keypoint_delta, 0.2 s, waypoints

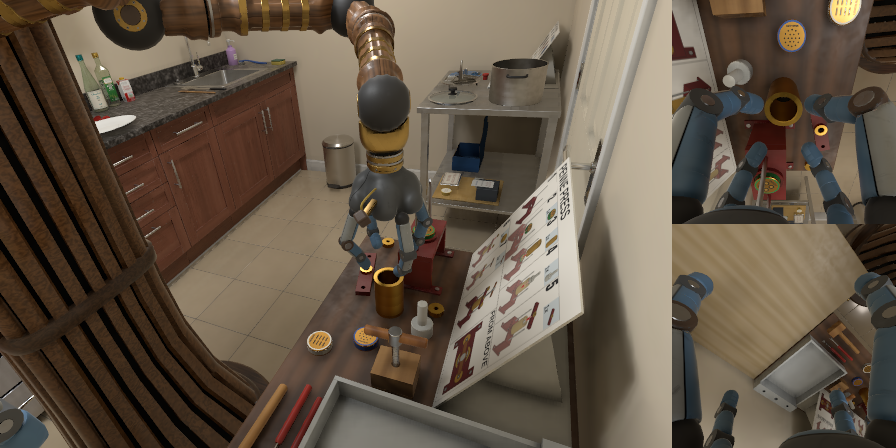R -268 221 39, 0 100 0, 43 0 90, 195, tips 0 -110 179, 109 0 179, 0 109 179, -109 0 179. L 54 449 594, 0 100 1, -94 0 -34, 71, tips 0 46 179, 46 0 179, 0 -45 179, -46 0 179. Camera 590, -5 53 85, 100 10 0

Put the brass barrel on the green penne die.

R500500500500501500500500499 L500521500496500498505499501t500500500i500500500m500500500r500500500
